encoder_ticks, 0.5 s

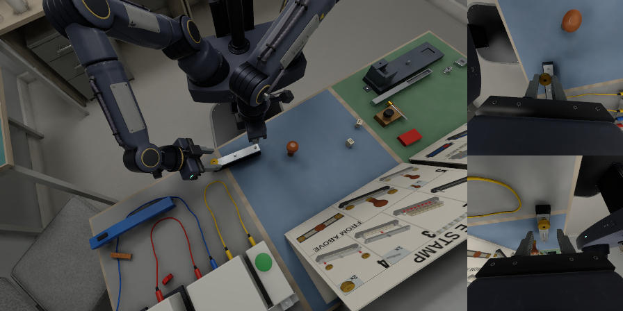R joints 11 34 0 94 18 66 57, 456 -173 70, -15 62 -77, -97 -24 0, 48. L joints -24 42 19 91 -32 66 -33, 424 -37 104, 0 0 -100, 100 0 0, 24. Torso joints 439. Camera 734 -87 705, -40 -3 -92, 18 98 -12
2177,2437,2048,3116,2255,2796,2697,48,1779,2527,2269,3089,1689,2794,1675,24,439

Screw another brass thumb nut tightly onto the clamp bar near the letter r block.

2205,2474,2044,3149,2284,2716,2668,48,1787,2570,2251,3097,1666,2741,1681,13,439
